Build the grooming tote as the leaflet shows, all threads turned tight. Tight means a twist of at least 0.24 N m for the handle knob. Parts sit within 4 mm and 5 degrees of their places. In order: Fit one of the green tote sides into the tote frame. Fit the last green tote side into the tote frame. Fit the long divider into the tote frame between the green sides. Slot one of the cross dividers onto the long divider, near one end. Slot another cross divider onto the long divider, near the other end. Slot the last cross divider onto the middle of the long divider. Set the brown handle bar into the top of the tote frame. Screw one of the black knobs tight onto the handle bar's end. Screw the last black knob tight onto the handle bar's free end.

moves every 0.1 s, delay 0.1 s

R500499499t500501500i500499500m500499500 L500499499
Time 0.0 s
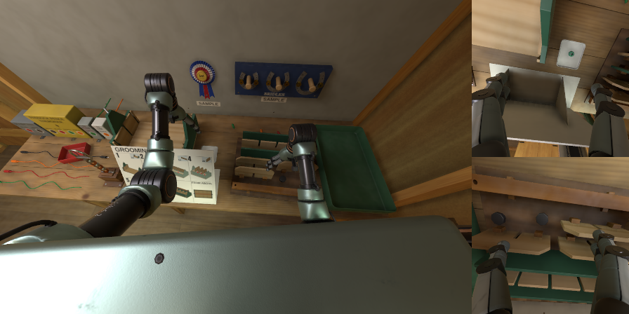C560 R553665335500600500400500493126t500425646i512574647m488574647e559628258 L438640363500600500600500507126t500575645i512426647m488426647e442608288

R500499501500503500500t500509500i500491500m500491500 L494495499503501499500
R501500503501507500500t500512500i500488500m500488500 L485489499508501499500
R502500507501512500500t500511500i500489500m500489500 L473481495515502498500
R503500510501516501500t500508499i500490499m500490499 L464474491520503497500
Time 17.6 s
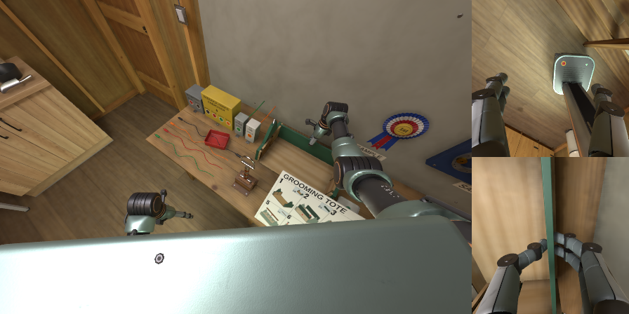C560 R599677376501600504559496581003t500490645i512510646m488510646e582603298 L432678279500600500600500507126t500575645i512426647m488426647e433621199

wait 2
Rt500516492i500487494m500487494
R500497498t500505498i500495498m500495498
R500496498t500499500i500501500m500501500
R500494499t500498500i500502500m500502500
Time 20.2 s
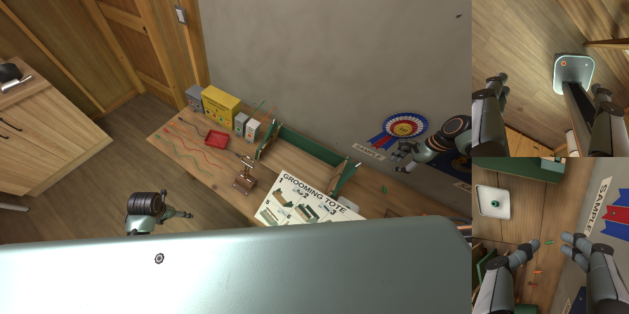C560 R666648330501600504539496592031t500475645i512524647m488524647e632576256 L432678279500600500600500507126t500575645i512426647m488426647e433621200

hold
hold
B499500499
B492499491
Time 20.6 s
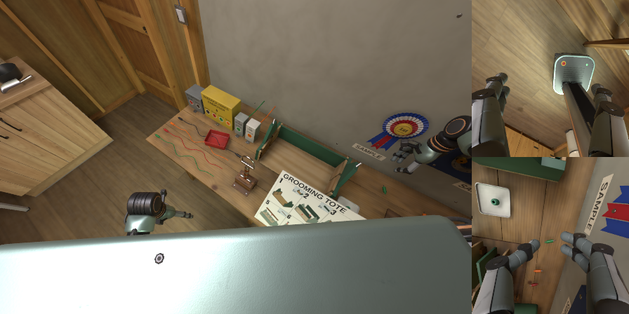C560 R666649329501600504539496592031t500475645i512524647m488524647e633575256 L432678279500600500600500507126t500575645i512426647m488426647e433621200

B478497477
B461495462
B449494450
B442494442
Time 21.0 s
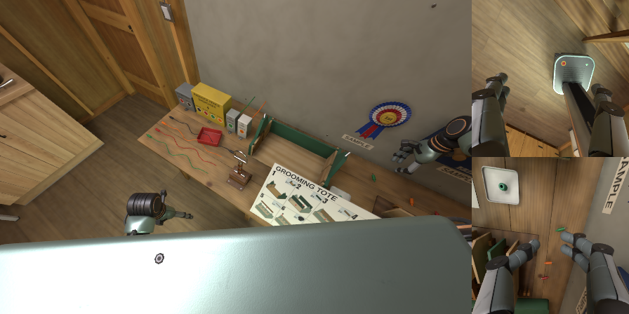C560 R667649327502600503539497592031t500475645i512524647m488524647e634574252 L432678277500600499600500507126t500575645i512426647m488426647e434621195

B442494441
B448495447
B458496457
B474497472
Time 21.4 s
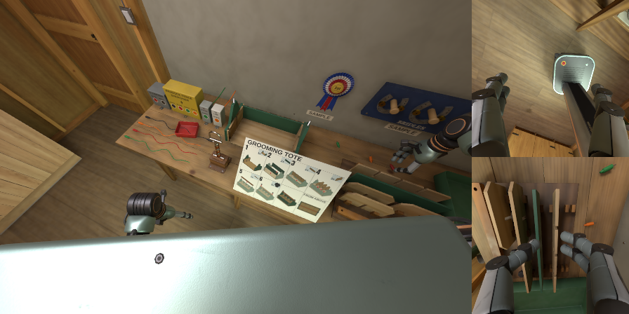C560 R665648330501600505539495592031t500475645i512524647m488524647e631575262 L431678280499600501600501507126t500575645i512426647m488426647e431621203

hold
hold
hold
hold
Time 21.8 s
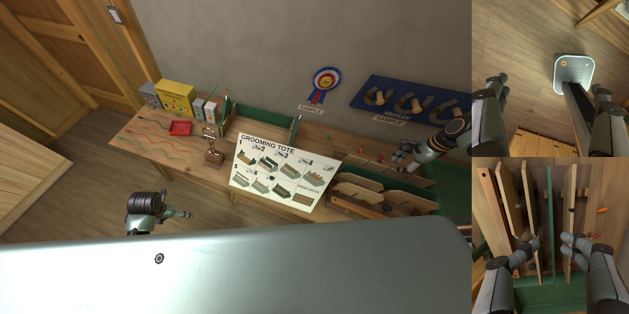C560 R666649329501600504539496592031t500475645i512524647m488524647e632576255 L432678279500600500600500507126t500575645i512426647m488426647e433621200

hold
hold
hold
hold
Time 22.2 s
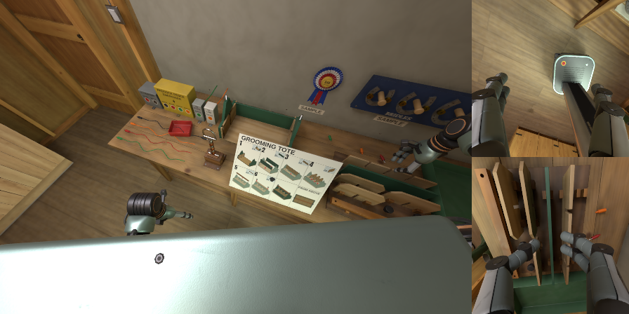C560 R666648330501600504539496592031t500475645i512524647m488524647e632575257 L432678279500600500600500507126t500575645i512426647m488426647e433621200

hold
hold
hold
R499501498 L499502498
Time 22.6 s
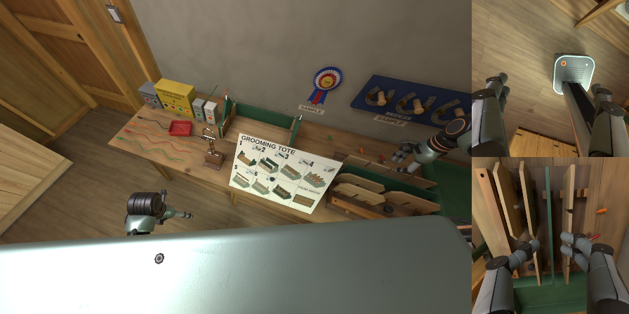C560 R666649329501600504539496592031t500475645i512524647m488524647e632575255 L432678279500600500600500507126t500575645i512426647m488426647e433621199

R499508498e500510500 L499509498e501509500
R499516498e500519500 L499518498e501518500
R499524499e499525501 L499524500e501524500
R499526500e498527501 L499526500e502523500
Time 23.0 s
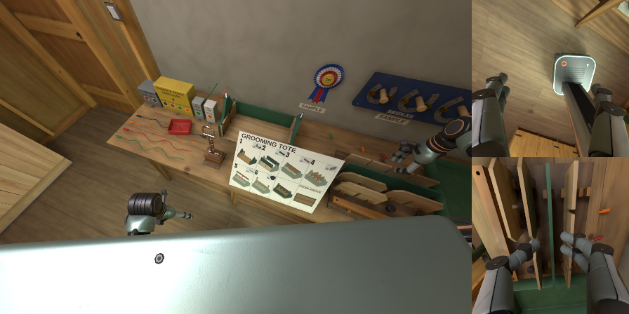C560 R666650329501600504539496592031t500475645i512524647m488524647e632575256 L432680279500600500600500507126t500575645i512426647m488426647e433620200

R499524500e499526501 L499525500e501522500
R499520499e500522500 L499521499e501522500
R499514498e502517499 L499516499e500522500
R499507498e502510499 L499508499e500516500
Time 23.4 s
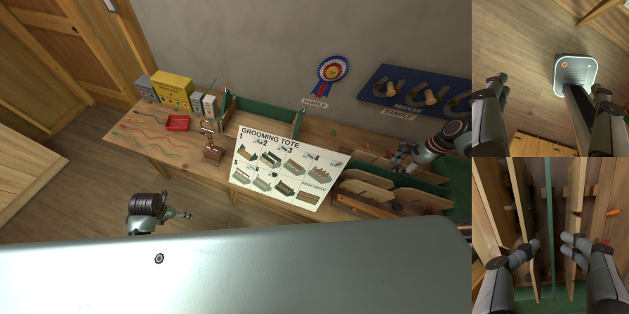C560 R666650329501600504539496592031t500475645i512524647m488524647e632576256 L432679279500600500600500507126t500575645i512426647m488426647e433621200

hold
hold
hold
hold
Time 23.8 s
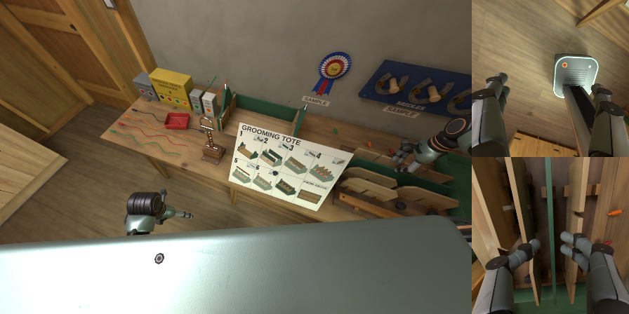C560 R666648329501600504539496592031t500475645i512524647m488524647e633575256 L432678279500600500600500507126t500575645i512426647m488426647e433621200

R508498496t500502500i500498500m500498500
R518497492t500504499i500496499m500496499
R527497489t500502500i500498500m500498500
R531499488t500506499i500495499m500495499
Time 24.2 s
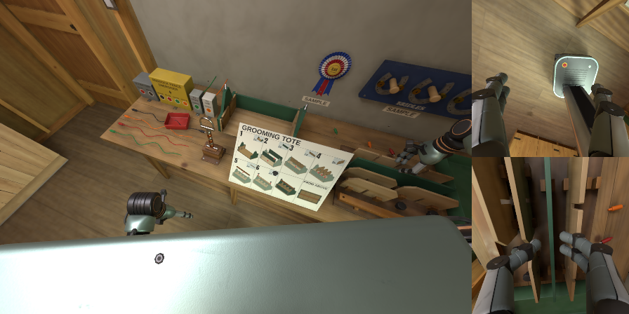C560 R674648326501600504539496592026t500478645i512521646m488521646e632575257 L432678279500600500600500507126t500575645i512426647m488426647e433621200

R523505491t500499500i500501500m500501500
R512509494t500499501i500501501
R504507497i500502501m500502501 L499500499
hold
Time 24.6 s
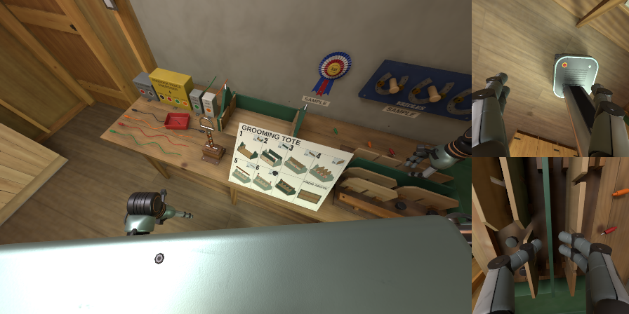C560 R679651324501600504539496592027t500477645i512522647m488522646e630578261 L431678279500600500600500507126t500575645i512426647m488426647e432621200

hold
hold
R499505499t500504500i500495500m500495500
R499513499t500505500i500494500m500494500
